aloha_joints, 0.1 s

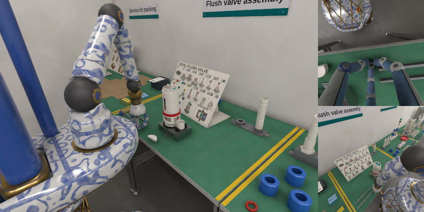R joints -37 45 -2 125 10 11 -26, 350 204 15, -1 0 -100, 62 78 -1, 15, tips 0 -14 147, 13 8 147, -14 8 147. Torso joints 586. Base. Camera -74 -606 593, 51 73 -45, 79 -60 -8
[-0.647, 0.785, -0.040, 2.180, 0.172, 0.188, -0.450, 0.10, 0.000, -0.014, 0.147, 0.013, 0.008, 0.147, -0.014, 0.008, 0.147, 0.586, 0.000, 0.000, 0.000]

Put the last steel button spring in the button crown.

[-0.646, 0.786, -0.039, 2.179, 0.172, 0.188, -0.450, 0.00, 0.000, -0.009, 0.147, 0.009, 0.006, 0.147, -0.010, 0.006, 0.147, 0.585, 0.000, 0.000, 0.000]
